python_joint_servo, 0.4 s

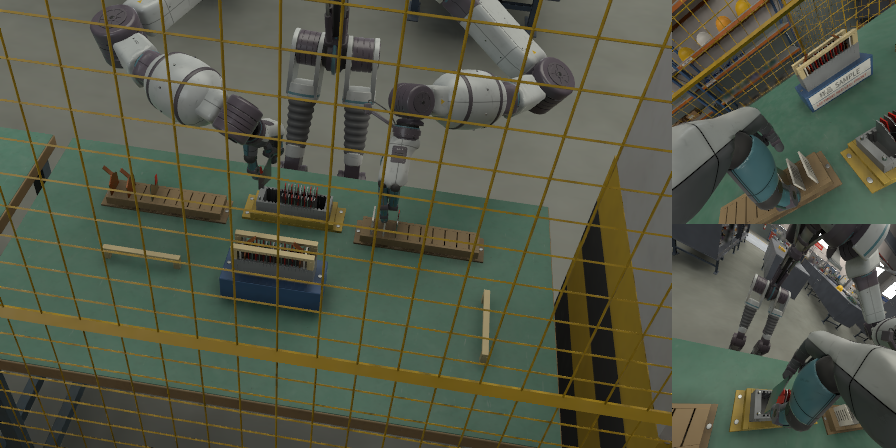R joints 92 35 -77 93 114 -98 -95, 601 -80 158, -1 1 -100, -90 43 2, 29, tips 22 24 153, 22 91 155, 9 55 80. L joints 55 54 -44 126 35 -82 53, 627 221 111, 0 0 -100, -100 2 0, 43, tips 21 -14 153, 22 -101 155, 8 -55 92. Torso joints 510. Base. Camera 2002 209 1420, -70 -5 -71, -14 99 6
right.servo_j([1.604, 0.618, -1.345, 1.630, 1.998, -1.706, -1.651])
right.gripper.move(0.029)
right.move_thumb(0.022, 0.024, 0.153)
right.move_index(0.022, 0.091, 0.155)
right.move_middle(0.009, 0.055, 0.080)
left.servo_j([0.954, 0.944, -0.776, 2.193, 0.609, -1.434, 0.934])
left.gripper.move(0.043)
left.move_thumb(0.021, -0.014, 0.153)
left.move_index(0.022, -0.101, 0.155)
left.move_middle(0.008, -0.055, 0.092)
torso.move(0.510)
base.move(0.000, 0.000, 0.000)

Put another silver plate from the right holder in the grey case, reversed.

right.servo_j([1.716, 0.479, -1.511, 1.566, 2.022, -1.822, -1.938])
right.gripper.move(0.013)
right.move_thumb(0.022, 0.030, 0.152)
right.move_index(0.023, 0.085, 0.154)
right.move_middle(0.009, 0.054, 0.081)
left.servo_j([0.928, 1.003, -0.751, 2.173, 0.642, -1.366, 0.906])
left.move_thumb(0.022, -0.015, 0.153)
